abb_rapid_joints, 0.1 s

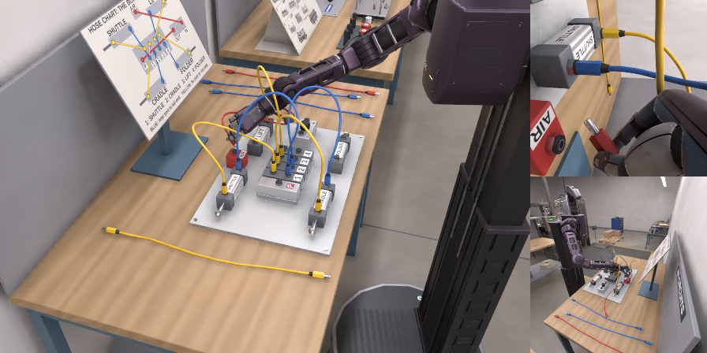R joints 27 38 -46 79 52 -15 -61, 588 -174 973, 72 -16 -67, 34 93 14, 0, tips 21 33 104, 13 53 106, 6 38 53, -8 36 46, -18 35 42. Torso joints 873. Base. Camera 432 1050 1839, 4 -77 -64, -100 -5 -1
MoveAbsJ [26.9,38.0,-46.4,79.5,52.0,-14.7,-60.8], vmax, fine, tool0;
g_MoveTo 0.0;
Set_thumb [20.5,33.4,103.8];
Set_index [13.4,53.1,105.9];
Set_middle [5.5,38.4,52.8];
Set_ring [-8.4,35.9,46.5];
Set_little [-18.5,35.4,42.2];
Set_torso [873.1];
Set_base [0.0,0.0,0.0];

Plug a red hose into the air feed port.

g_MoveTo 0.5;
Set_thumb [14.9,46.1,98.9];
Set_index [15.8,37.2,100.4];
Set_middle [5.4,38.0,52.3];
Set_ring [-8.6,35.7,46.7];
Set_little [-17.9,34.6,42.7];
Set_base [-0.1,0.0,0.0];
